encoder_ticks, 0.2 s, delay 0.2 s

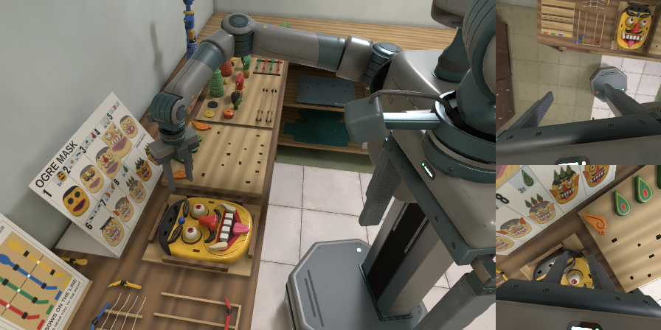R joints 98 22 -107 84 -81 76 -65, 677 -107 76, 0 0 -100, -83 -56 0, 50. L joints 7 130 20 107 137 -99 27, 376 435 469, 0 0 -100, 0 -100 0, 128. Torso joints 671. Base. Camera 564 604 795, -9 -73 -68, -99 11 2
3159,2303,827,2998,1123,2916,1310,50,2122,3526,2280,3268,3605,917,2351,128,671,0,0,2048

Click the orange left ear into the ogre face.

3149,2371,832,3023,1104,2919,1054,50,2122,3526,2279,3268,3604,917,2351,128,671,0,0,2048
